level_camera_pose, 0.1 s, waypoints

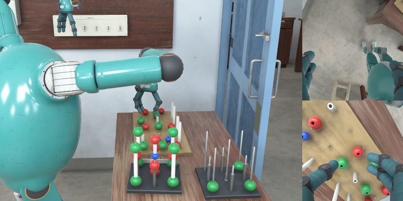R -11 558 1426, 0 100 -1, -86 0 52, 49, tips 0 -34 145, 12 33 146, -12 33 147. L -397 269 1716, 0 100 0, 61 0 -79, 126, tips 0 75 145, 12 -74 147, -12 -74 147. Base. Camera 657, 0 34 94, 100 -1 0
R497639607500600499414500552049t500500500i500500500m500500500 L401567679500600500561500421126t500500500i500500500m500500500 B500500500

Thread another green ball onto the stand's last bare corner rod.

R491648621500600500414500552049m500501500
